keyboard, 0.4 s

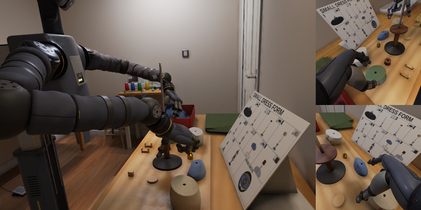R 36 328 648, -11 93 35, 96 0 29, 96, tips 15 -13 123, 24 102 126, 7 106 125, -10 40 66, -21 39 60. L 34 329 1054, -30 90 -32, -72 0 69, 50, tips 15 -14 124, 23 -79 125, 6 -79 125, -10 -40 66, -21 -39 60. Base. Camera 1270, -2 25 97, 100 8 0

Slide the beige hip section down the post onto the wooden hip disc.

R> d11 f24 s76 i3 e5 j1 L> x1
